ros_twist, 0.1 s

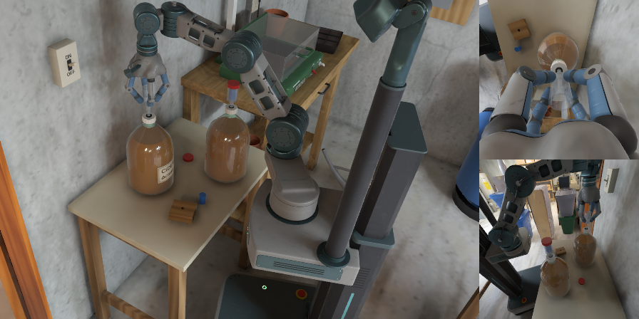R 553 -203 358, 2 -2 -100, 49 -87 3, 29, tips 0 -21 157, 24 0 157, 0 27 158, -24 0 157. Base. Camera 162 996 1149, 5 -77 -63, -99 -14 9

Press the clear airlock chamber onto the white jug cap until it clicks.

twist: {linear: {x: 0.000, y: -0.001, z: -0.042}, angular: {x: 0.00, y: 0.00, z: 0.00}}
gripper: {position: 0.014}
thumb: {thumb_x: 0.000, thumb_y: 0.000, thumb_z: 0.000}
index: {index_x: -0.010, index_y: 0.000, index_z: -0.010}
middle: {middle_x: 0.000, middle_y: -0.010, middle_z: -0.010}
ring: {ring_x: 0.010, ring_y: 0.000, ring_z: -0.010}
cmd_vel: {linear: {x: 0.000, y: 0.000}, angular: {z: 0.00}}
